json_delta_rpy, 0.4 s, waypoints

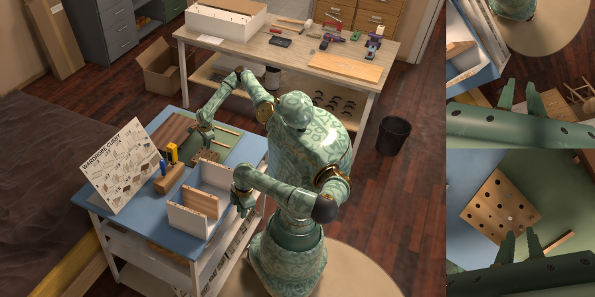R 285 -509 86, -1 2 -100, 10 -99 -2, 22. L 432 154 354, 3 1 -100, 2 100 1, 22. Base. Camera 899 945 1562, -32 -65 -69, -90 44 0

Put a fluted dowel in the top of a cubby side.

{"right": {"position": {"x": -0.6, "y": 1.0, "z": -28.3}, "rotation": {"roll": -0.2, "pitch": -0.1, "yaw": -0.2}}, "left": {"position": {"x": 0.0, "y": 0.4, "z": -0.6}}, "base": {"forward": 0.0, "left": 0.1, "turn_left": 0.0}}
